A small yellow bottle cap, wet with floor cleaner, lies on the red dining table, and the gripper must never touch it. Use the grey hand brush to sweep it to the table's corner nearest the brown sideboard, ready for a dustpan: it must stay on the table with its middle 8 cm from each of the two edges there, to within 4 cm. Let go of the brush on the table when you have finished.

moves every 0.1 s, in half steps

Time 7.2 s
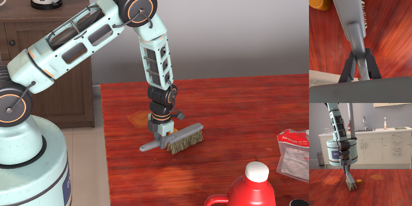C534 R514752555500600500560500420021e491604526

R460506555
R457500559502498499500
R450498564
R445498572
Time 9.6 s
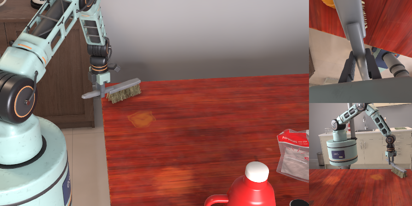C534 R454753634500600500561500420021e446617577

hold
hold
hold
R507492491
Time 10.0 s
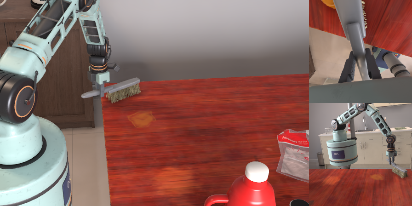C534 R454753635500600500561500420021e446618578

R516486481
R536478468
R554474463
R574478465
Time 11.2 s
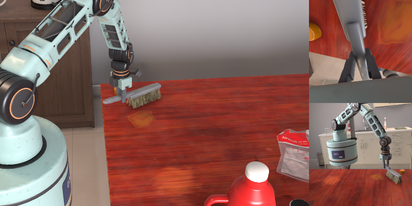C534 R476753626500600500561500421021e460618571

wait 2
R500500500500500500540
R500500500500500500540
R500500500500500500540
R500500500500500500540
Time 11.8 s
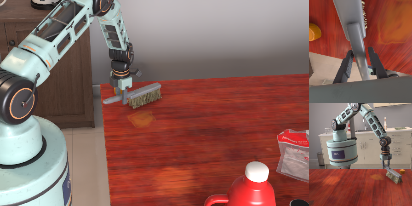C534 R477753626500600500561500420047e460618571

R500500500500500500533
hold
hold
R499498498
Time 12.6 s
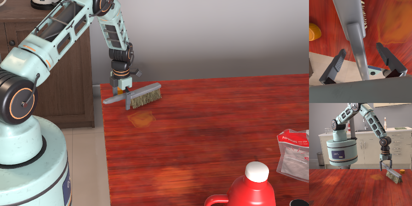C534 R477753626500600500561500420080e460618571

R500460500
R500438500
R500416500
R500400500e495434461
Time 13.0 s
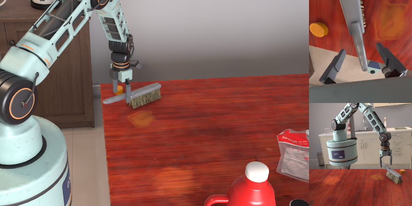C534 R477742626500600500561500420080e459611568

R500394500
R499402498
R497420499
R497442499
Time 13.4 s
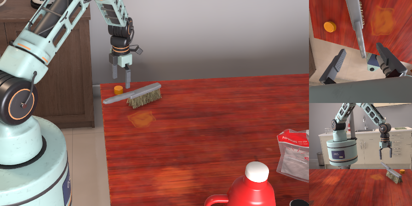C534 R476726626500600500561500421080e457601562

R500464500
R500480500
R500492500
hold
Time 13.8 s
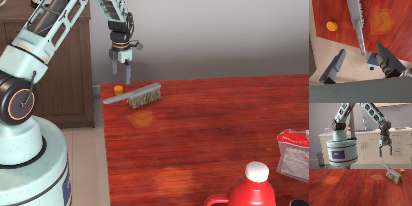C534 R477723626500600500561500420080e456598560

hold
hold
hold
hold
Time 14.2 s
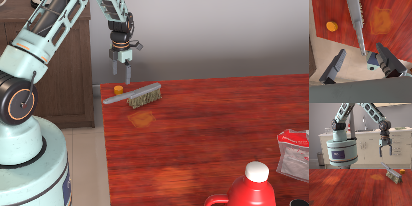C534 R477723626500600500561500420080e456598560

hold
hold
hold
hold
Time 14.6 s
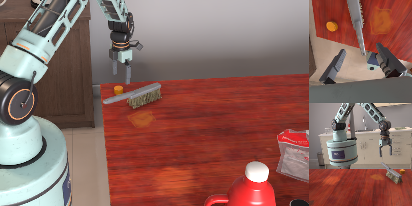C534 R477723626500600500561500420080e456598560

done
